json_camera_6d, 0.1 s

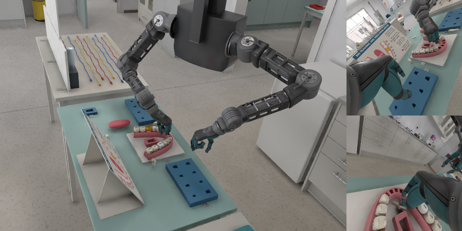R -49 91 1686, -4 85 53, 92 23 -30, 2, tips 15 34 125, 16 59 125, 7 44 74, -10 40 66. L 121 152 1440, -10 83 55, 99 13 -2, 28, tips 15 -17 124, 15 -77 125, 6 -43 74, -10 -40 66. Base. Camera 1082, 9 -83 -55
{"right": {"position": [-0.049, 0.091, 1.686], "rotation": [0.378, -0.479, 0.792, 0.925, 0.233, -0.301], "gripper": 0.002, "thumb": [0.015, 0.034, 0.125], "index": [0.016, 0.059, 0.125], "middle": [0.007, 0.044, 0.074], "ring": [-0.010, 0.040, 0.066]}, "left": {"position": [0.121, 0.152, 1.440], "rotation": [0.088, -0.539, 0.838, 0.991, 0.129, -0.021], "gripper": 0.028, "thumb": [0.015, -0.017, 0.124], "index": [0.015, -0.077, 0.125], "middle": [0.006, -0.043, 0.074], "ring": [-0.010, -0.040, 0.066]}, "base": [0.000, 0.000, 0.000]}

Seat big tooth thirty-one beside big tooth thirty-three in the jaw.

{"right": {"position": [-0.049, 0.095, 1.689], "rotation": [0.379, -0.478, 0.792, 0.924, 0.233, -0.302], "gripper": 0.002, "thumb": [0.015, 0.035, 0.125], "index": [0.016, 0.060, 0.126], "middle": [0.006, 0.044, 0.074], "ring": [-0.010, 0.040, 0.066]}, "left": {"position": [0.121, 0.152, 1.440], "rotation": [0.088, -0.539, 0.838, 0.992, 0.128, -0.022], "gripper": 0.028, "thumb": [0.015, -0.017, 0.124], "index": [0.015, -0.077, 0.125], "middle": [0.006, -0.043, 0.074], "ring": [-0.010, -0.040, 0.067]}, "base": [0.000, 0.000, 0.000]}
